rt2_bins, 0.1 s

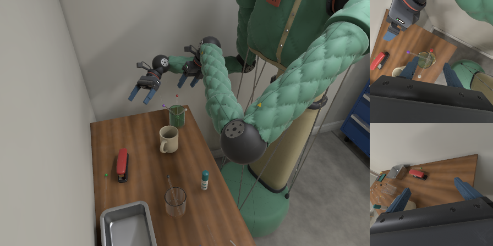R 583 -331 109, 82 37 -43, 22 -91 -35, 110. L 385 -233 173, 31 -30 -90, -95 -1 -32, 63. Camera 936 561 852, -41 -60 -69, -83 56 1

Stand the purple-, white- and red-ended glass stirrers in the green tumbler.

0 128 128 128 128 128 128 0 124 133 135 128 128 128 92
